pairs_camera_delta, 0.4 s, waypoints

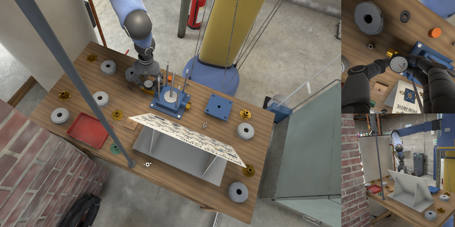R -108 -140 957, -5 42 91, 100 2 5, 37, tips 0 -30 176, 15 30 177, -15 29 177. Base. Camera 900, 6 -41 -91

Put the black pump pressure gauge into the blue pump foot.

position x=-1 y=-3 z=+1 rotation rx=-2.4 ry=+18.2 rz=+40.8 grip=-15 thumb thumb_x=+0 thumb_y=+28 thumb_z=-11 index index_x=+0 index_y=-21 index_z=-7 middle middle_x=+0 middle_y=-20 middle_z=-6 | base forward=+0 left=+0 turn_left=+0.0
